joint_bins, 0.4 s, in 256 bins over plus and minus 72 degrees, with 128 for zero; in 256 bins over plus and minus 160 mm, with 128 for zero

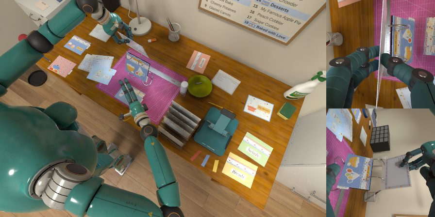R joints 22 81 -33 132 -19 9 94, 390 -128 283, 46 88 -15, 17 8 98, 120, tips 0 -69 146, 12 68 147, -12 68 147. L joints 84 27 -34 72 62 -94 44, 610 19 331, 33 -29 -90, -93 4 -35, 0, tips 0 7 145, 12 -6 147, -12 -6 147. Torso joints 484. Base. Camera 212 -457 948, 28 20 -94, 54 -84 -1

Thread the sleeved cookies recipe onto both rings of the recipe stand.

128 128 128 128 128 128 128 243 128 128 128 128 128 128 128 128 128 126 129 128 137 127 125 134 1 128 128 128 128 128 128 128 128 128 128 128 128 128
